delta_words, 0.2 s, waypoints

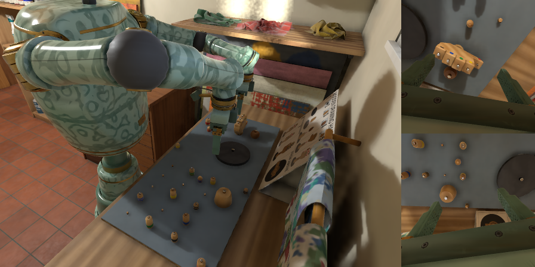R 73 423 569, 0 100 0, 23 0 97, 98. L 191 474 898, -1 100 0, 23 0 97, 110. Base. Camera 617, 2 58 82, 100 -4 0

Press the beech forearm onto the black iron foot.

R right 9 down 24 near 39 cw 1 close 20 L right 42 down 18 near 30 cw 1 tipright 1 close 40 B500500500
